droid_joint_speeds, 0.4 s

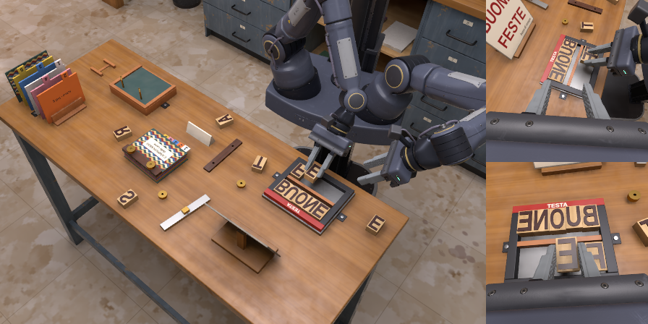R joints -68 49 -20 110 113 -41 121, 440 48 71, 67 -18 -72, -27 -96 -1, 31. L joints 49 52 86 77 146 -85 -62, 512 189 217, 0 -66 -75, -100 0 0, 46. Torso joints 494. Base. Camera 1305 212 1143, -58 -26 -77, -41 91 0

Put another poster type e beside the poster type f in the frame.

[0.00, -0.01, -0.01, 0.02, -0.01, 0.01, 0.01, 0.80, 0.00, 0.00, 0.00, 0.00, 0.00, 0.00, 0.00, 0.59, 0.000, 0.000, 0.000, 0.000]
